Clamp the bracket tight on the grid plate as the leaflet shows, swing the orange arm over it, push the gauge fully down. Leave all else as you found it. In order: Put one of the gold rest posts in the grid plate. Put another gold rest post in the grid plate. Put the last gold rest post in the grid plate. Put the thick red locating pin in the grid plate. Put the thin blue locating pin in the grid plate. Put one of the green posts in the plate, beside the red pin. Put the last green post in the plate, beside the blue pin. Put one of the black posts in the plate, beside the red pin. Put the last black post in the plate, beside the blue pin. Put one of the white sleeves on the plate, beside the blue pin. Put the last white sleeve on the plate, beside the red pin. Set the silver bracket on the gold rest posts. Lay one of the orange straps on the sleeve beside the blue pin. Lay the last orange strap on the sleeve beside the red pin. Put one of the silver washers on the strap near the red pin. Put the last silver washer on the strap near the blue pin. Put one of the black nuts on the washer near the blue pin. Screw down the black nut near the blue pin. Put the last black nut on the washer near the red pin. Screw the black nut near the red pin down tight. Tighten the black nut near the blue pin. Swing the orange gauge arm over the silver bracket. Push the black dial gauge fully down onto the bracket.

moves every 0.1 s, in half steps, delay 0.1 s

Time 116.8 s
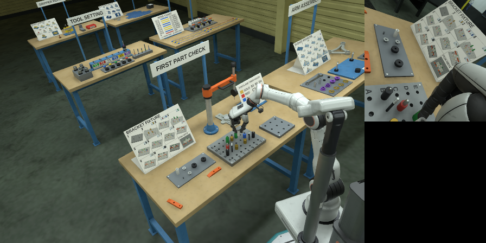C535 R556763588499600500401499512003t522548676i523581679m509564589r485560579l469559572e624681493

R578496545
R561500534
R540504522
R523508511
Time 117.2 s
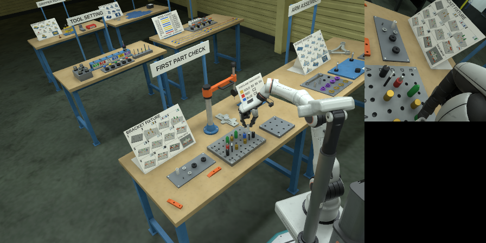C535 R568762596499600500401499512003t522548676i523581679m509564589r485560579l469559572e626682497

R510506503
hold
R501500498
hold
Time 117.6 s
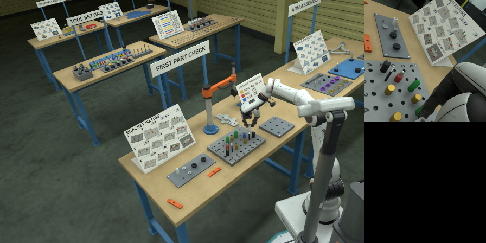C535 R570764597500600499401500512003t522548676i523581679m509564589r485560579l469559572e626683499

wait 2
R501500498
R501502498
R499504497t503515496i502484494r500501500
R499504497
